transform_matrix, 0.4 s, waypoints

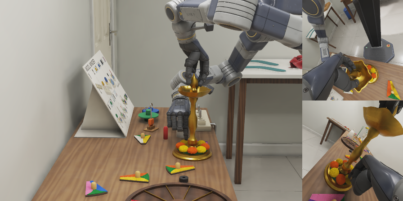R 395 -56 827, 1 35 -94, 31 89 33, 0, tips 21 44 81, 19 40 121, 6 43 74, -10 40 66, -22 39 60. L 376 -24 1027, 20 14 -97, 78 58 24, 32, tips 15 -23 124, 24 -70 125, 6 -70 125, -10 -41 63, -22 -40 56. Base. Camera 716 1360 1330, -14 -96 -25, -99 14 0
right matrix: -0.950 0.313 0.013 0.395 0.297 0.889 0.349 -0.056 0.098 0.335 -0.937 0.827; gripper: 0.000; thumb: 0.021 0.044 0.081; index: 0.019 0.040 0.121; middle: 0.006 0.043 0.074; ring: -0.010 0.040 0.066; little: -0.022 0.039 0.060
left matrix: -0.593 0.781 0.197 0.376 0.805 0.577 0.137 -0.024 -0.006 0.240 -0.971 1.027; gripper: 0.032; thumb: 0.015 -0.023 0.124; index: 0.024 -0.070 0.125; middle: 0.006 -0.070 0.125; ring: -0.010 -0.041 0.063; little: -0.022 -0.040 0.056
base: 0.000 0.000 0.000

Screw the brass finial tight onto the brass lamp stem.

right matrix: -0.950 0.311 0.010 0.395 0.296 0.893 0.340 -0.057 0.097 0.326 -0.940 0.820; index: 0.019 0.039 0.121; middle: 0.006 0.044 0.075; ring: -0.010 0.040 0.067; little: -0.022 0.038 0.060
left matrix: -0.997 0.071 0.015 0.377 0.073 0.970 0.234 -0.024 0.002 0.234 -0.972 1.027; thumb: 0.015 -0.024 0.124; ring: -0.010 -0.041 0.066; little: -0.021 -0.039 0.059
